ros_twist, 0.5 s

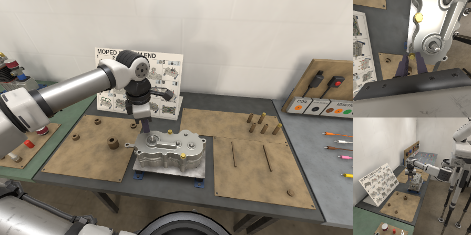R 607 158 971, -1 -1 -100, -94 -34 1, 21. Base. Camera 250 9 1388, 70 8 -71, 12 -99 0

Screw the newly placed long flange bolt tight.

twist: {linear: {x: 0.000, y: -0.001, z: 0.000}, angular: {x: 0.00, y: 0.01, z: 0.05}}
gripper: {position: 0.000}
cmd_vel: {linear: {x: 0.000, y: 0.000}, angular: {z: 0.000}}
